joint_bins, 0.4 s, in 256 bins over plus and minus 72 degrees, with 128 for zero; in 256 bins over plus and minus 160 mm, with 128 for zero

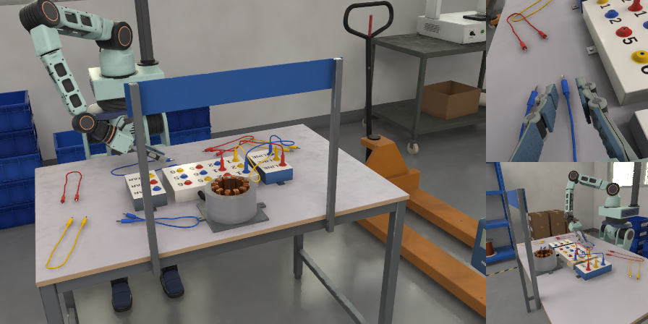R joints 47 66 23 114 37 42 21, 380 64 859, -2 82 -57, 100 2 0, 30. Torso joints 452. Base. Camera 1983 -203 1546, -86 31 -41, 35 94 -3

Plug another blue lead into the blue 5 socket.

124 134 130 128 130 121 126 45 128 128 128 128
